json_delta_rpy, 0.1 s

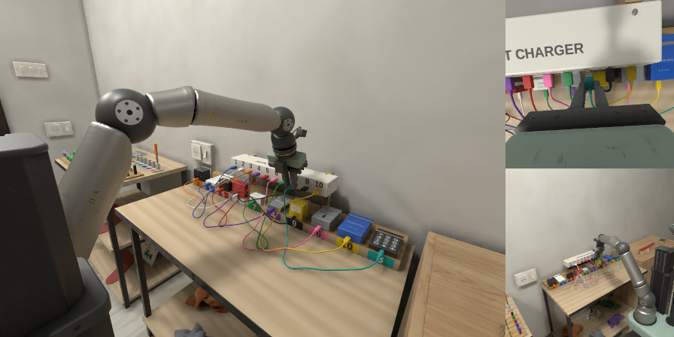R -43 -634 146, 0 -37 -93, -100 -1 0, 16. Base. Camera -393 -30 423, 62 -72 -31, -76 -65 2

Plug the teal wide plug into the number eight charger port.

{"arm": {"position": {"x": -0.1, "y": -3.7, "z": 0.2}, "grip": 0.00}}
